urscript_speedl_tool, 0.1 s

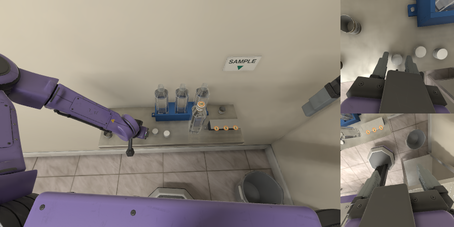R 377 304 196, 0 100 0, 100 0 -5, 94. L -136 677 307, 9 94 33, 96 0 -26, 44. Base. Head 3 59. Camera 705, 0 85 52, 100 0 0

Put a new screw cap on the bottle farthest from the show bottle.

speedl(in_tool([0.000, 0.000, 0.000, 0.00, 0.00, 0.00]), a=5) # right
rq_move(0) # right
speedl(in_tool([-0.001, -0.001, 0.006, 0.00, 0.00, 0.00]), a=5) # left
rq_move(135) # left
set_base([0.000, 0.000, 0.00])
set_head([0.00, 0.00])
